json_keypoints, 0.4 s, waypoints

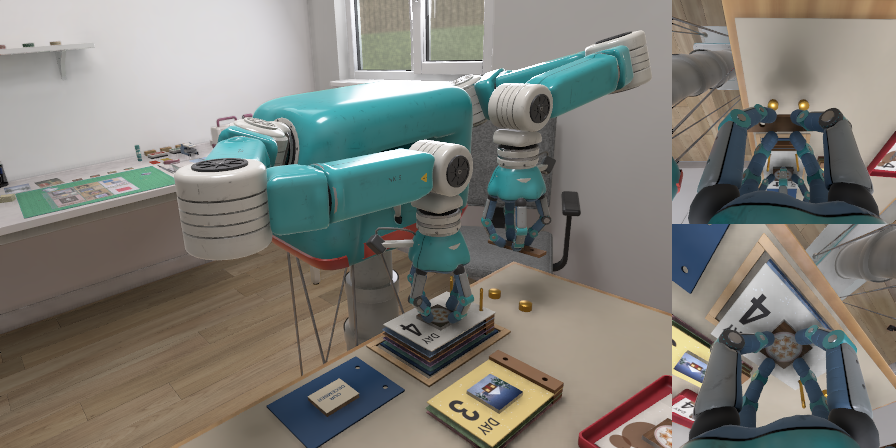R 351 -167 921, 1 0 -100, -1 100 0, 34, tips 0 -23 122, 25 0 122, 0 24 122, -24 0 122. L 350 15 973, 1 0 -100, 70 71 1, 25, tips 0 19 122, 20 0 123, 0 -19 123, -18 0 122. Base. Camera 780 -653 1308, -76 55 -36, 61 79 -8
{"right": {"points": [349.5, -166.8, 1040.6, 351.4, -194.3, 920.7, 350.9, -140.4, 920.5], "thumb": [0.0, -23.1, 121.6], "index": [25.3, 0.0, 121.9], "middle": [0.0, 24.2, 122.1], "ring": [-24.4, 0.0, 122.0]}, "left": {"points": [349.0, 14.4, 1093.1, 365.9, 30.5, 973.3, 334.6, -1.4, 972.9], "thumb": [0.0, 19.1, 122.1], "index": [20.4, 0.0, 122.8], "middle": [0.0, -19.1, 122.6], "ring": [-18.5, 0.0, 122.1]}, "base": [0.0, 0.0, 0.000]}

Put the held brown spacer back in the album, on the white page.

{"right": {"points": [349.3, -167.0, 1042.5, 351.2, -213.4, 922.7, 350.5, -121.7, 922.4], "thumb": [0.0, -44.8, 122.6], "index": [44.4, 0.0, 122.8], "middle": [0.0, 44.7, 122.9], "ring": [-44.4, 0.0, 123.0]}, "left": {"points": [349.5, 14.6, 1094.3, 361.2, 25.5, 974.4, 340.3, 4.1, 974.2], "thumb": [0.0, 12.7, 119.1], "index": [8.4, 0.0, 117.4], "middle": [0.0, -7.1, 117.5], "ring": [-9.0, 0.0, 117.6]}, "base": [0.2, 0.0, -0.001]}
